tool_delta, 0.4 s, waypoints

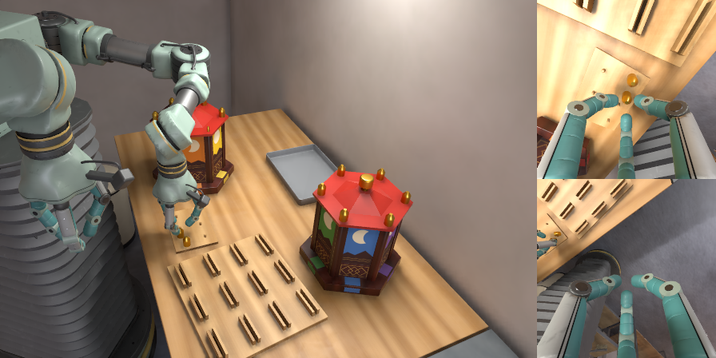R -259 433 432, 0 100 0, -63 0 -77, 17, tips 0 -17 146, 14 8 147, -14 9 146. L -181 664 710, 0 100 0, -15 0 -99, 27, tips 0 21 146, 19 -11 146, -18 -11 146. Base. Camera 713, 2 60 80, 100 -4 0

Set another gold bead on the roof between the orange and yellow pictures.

R500500500500500500499t500500500i500500500m500500500 L500501521500500500489t500495500i496502500m504503500 B500500500
